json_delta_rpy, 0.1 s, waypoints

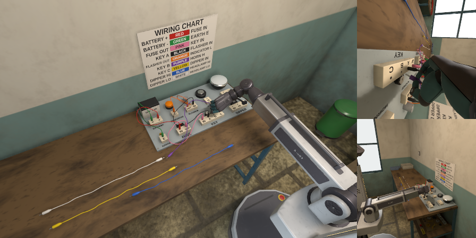R 699 212 77, 62 42 -66, -57 82 -1, 0, tips 18 37 105, 19 56 103, 7 33 70, -8 29 64, -17 31 57. Base. Camera 90 646 841, 61 -23 -76, -38 -92 -3

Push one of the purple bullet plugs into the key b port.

{"arm": {"position": {"x": 0.6, "y": -0.1, "z": 0.0}, "thumb": {"thumb_x": 0.3, "thumb_y": 5.1, "thumb_z": -3.0}, "index": {"index_x": 1.4, "index_y": -5.4, "index_z": -2.7}, "middle": {"middle_x": 0.0, "middle_y": 0.2, "middle_z": -0.3}, "ring": {"ring_x": -0.3, "ring_y": -0.7, "ring_z": -0.2}, "little": {"little_x": 0.6, "little_y": 0.7, "little_z": 0.4}}, "base": {"forward": -0.1, "left": -0.1, "turn_left": 0.0}}
